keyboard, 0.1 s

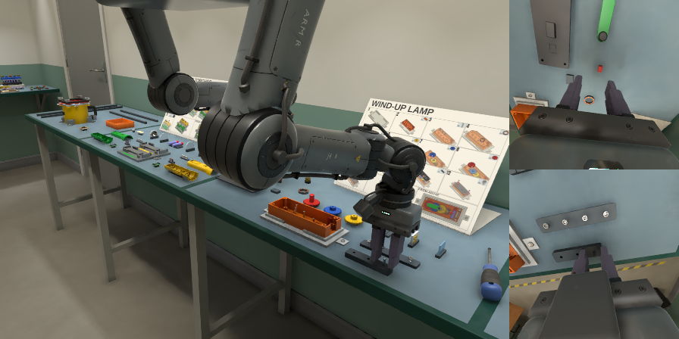R 264 413 635, 0 100 0, 71 0 -70, 26. L 84 365 1101, 0 100 0, 71 0 71, 44. Base. Camera 1245, 0 34 94, 100 0 0

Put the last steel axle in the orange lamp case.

R> x26
